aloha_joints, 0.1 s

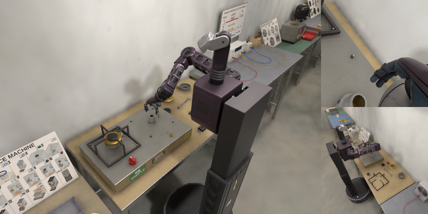R joints 95 16 -118 121 40 -72 107, 426 46 173, 1 -1 -100, 97 26 0, 55, tips 12 6 104, 20 73 105, 6 73 105, -8 34 55, -18 33 50. Torso joints 745. Base. Camera -371 761 1030, 56 -56 -61, -70 -71 0
[1.657, 0.273, -2.065, 2.120, 0.696, -1.254, 1.870, 0.68, 0.012, 0.006, 0.104, 0.020, 0.073, 0.105, 0.006, 0.073, 0.105, -0.008, 0.034, 0.055, -0.018, 0.033, 0.050, 0.745, 0.000, 0.000, 0.000]

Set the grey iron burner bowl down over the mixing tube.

[1.657, 0.279, -2.066, 2.125, 0.692, -1.253, 1.872, 0.68, 0.012, 0.005, 0.104, 0.020, 0.074, 0.105, 0.006, 0.074, 0.105, -0.008, 0.034, 0.055, -0.018, 0.033, 0.050, 0.745, -0.005, -0.018, 0.036]
